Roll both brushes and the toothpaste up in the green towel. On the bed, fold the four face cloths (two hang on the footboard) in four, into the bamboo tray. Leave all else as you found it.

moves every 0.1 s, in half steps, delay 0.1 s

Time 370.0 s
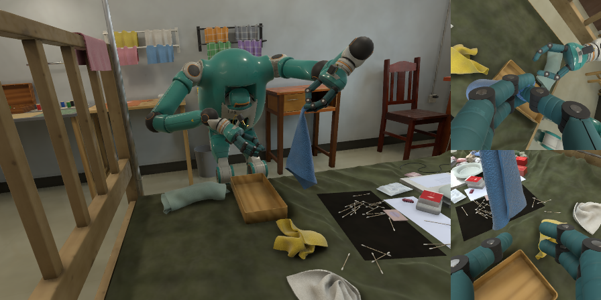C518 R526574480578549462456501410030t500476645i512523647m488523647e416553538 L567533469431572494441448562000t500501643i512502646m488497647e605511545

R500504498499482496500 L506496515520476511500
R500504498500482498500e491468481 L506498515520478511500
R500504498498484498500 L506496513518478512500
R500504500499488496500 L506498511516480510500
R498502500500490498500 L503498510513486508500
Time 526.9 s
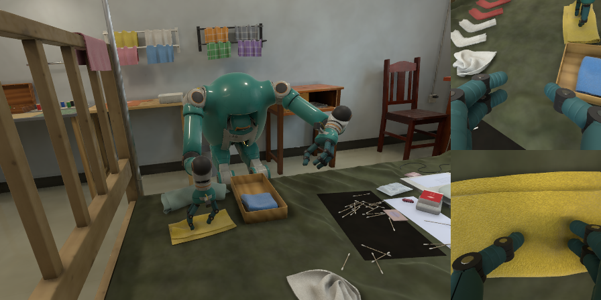C518 R473639466498600500406498465051t500489645i512557647m488557647e453602535 L573586472439562451456525586042t500530645i512471647m488471647e625580567

Ri500484500m500484500
hold
hold
hold
hold
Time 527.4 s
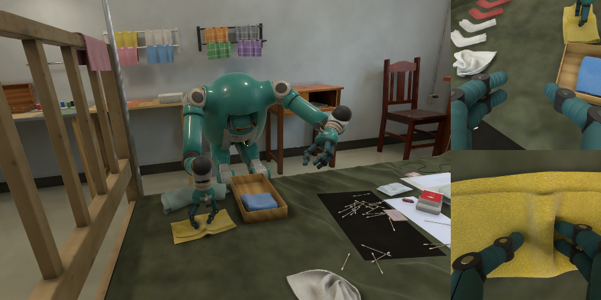C518 R473639466498600500406498465035t500489645i512541647m488541647e453602535 L573586472439562451456525586042t500530645i512471647m488471647e625580567

hold
hold
Ri500488500m500488500
hold
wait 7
Ri500487500m500487500
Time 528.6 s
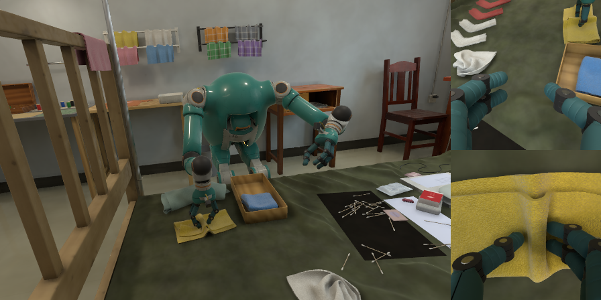C518 R472639466498600500406498465024t500489645i512531647m488531647e453602535 L573586472439562451456525586042t500530645i512471647m488471647e625580567

hold
hold
hold
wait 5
Rt500505500i500493499m500493499
hold
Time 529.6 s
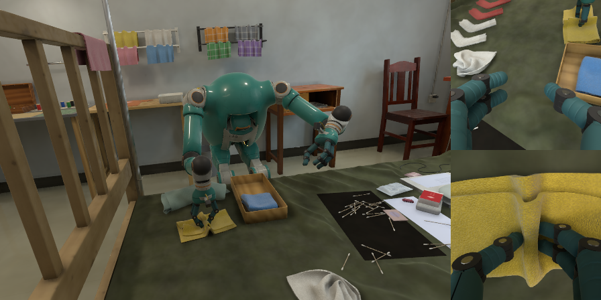C518 R472639466498600500406498465014t500489645i512521647m488520647e453602535 L573586472439562451456525586042t500530645i512471647m488471647e625580567

Rt500505500i500493499m500493499
Rt500501499i500493499m500493499
Ri500493499m500493499
Ri500492499m500493499
Ri500497499m500495499
Rt500506498i500495498m500495498
Rt500511496i500492497m500492497
Rt500513495i500489496m500489496
Rt500513494
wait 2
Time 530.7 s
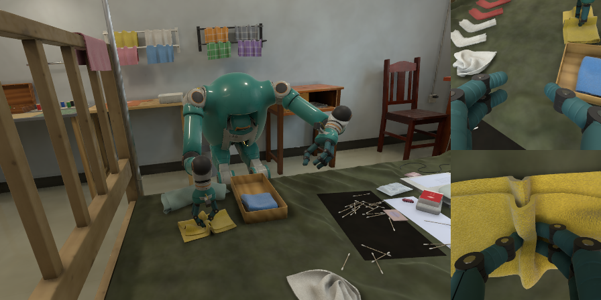C518 R473639466498600500406498465007t500491645i512515647m488515647e453602535 L573586472439562451456525586042t500530645i512471647m488471647e625580567

R500492500
R500480500498500498500t500511495
R499462496496500499500e487494494
R499448496493500497500e453478481
R499442496493498497500e431468474
R500442500495494497500e433464473
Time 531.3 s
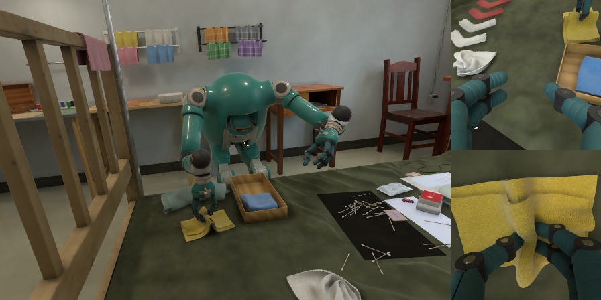C518 R473632466499600497406498465006t500491645i512515647m488514647e448600533 L573586472439562451456525586042t500530645i512471647m488471647e625580567

R504440501495486497500e446462476
R508438503493478497500e452458477
R511440506494474499500e460460478
R515442506494474499500e469462478
R519448507494474499500e477468481
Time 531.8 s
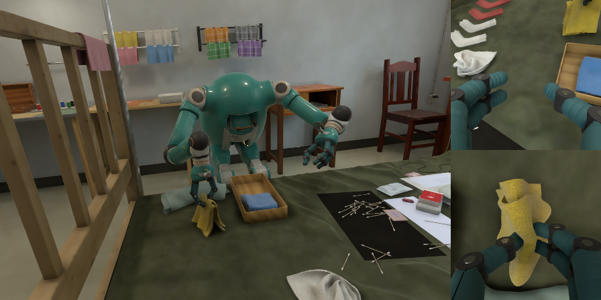C518 R475614467502600490414497449006t500491645i512514647m488513647e432588525 L573586472439562451456525586042t500530645i512471647m488471647e625580567

R522456509494474499500e484472484
R524464511496474499500e488472486
R528472510498472500500e489468483
R532476513498470502500e491468481
R537478519498468502500e495468481
